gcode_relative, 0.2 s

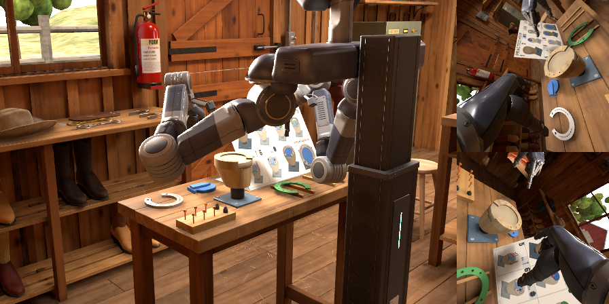R 417 -166 1019, 33 -1 -94, 62 75 21, 67, tips 15 -9 124, 16 101 125, 6 43 75, -10 40 66, -21 39 60. L 473 154 1039, 34 0 -94, -31 94 -12, 72, tips 15 12 123, 16 -106 124, 6 -44 75, -10 -40 67, -22 -39 60. Base. Camera -748 1137 1394, 71 -66 -25, -69 -73 -1

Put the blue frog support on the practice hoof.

T1 G91 G1 X27.6 Y27.2 Z-4.7 A-1.1 B1.6 C-6.6 S48.1
T1 M100 (thumb) 0.1 6.8 -1.4
T1 M100 (index) -0.9 -9.2 -6.2
T2 G91 G1 X-9.3 Y26.0 Z-1.2 A0.1 B0.1 C-0.5 S71.5
